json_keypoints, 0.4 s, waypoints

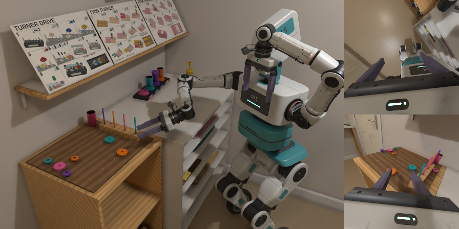R 696 -186 100, 88 -30 -35, -33 -95 0, 68. L 275 133 351, 0 0 -100, 0 -100 0, 128. Base. Camera 1142 981 876, -42 -77 -48, -88 47 0
{"right": {"points": [589.6, -149.3, 142.9, 710.1, -144.1, 100.4, 681.3, -227.5, 100.3]}, "left": {"points": [274.5, 133.5, 471.0, 274.6, 59.5, 351.0, 274.6, 207.5, 351.0]}, "base": [0.0, 0.0, 0.000]}

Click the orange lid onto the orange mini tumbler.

{"right": {"points": [673.0, -140.3, 97.9, 794.0, -122.6, 60.7, 774.5, -208.6, 60.9]}, "left": {"points": [274.7, 133.6, 470.9, 274.6, 59.5, 351.0, 274.6, 207.5, 350.9]}}
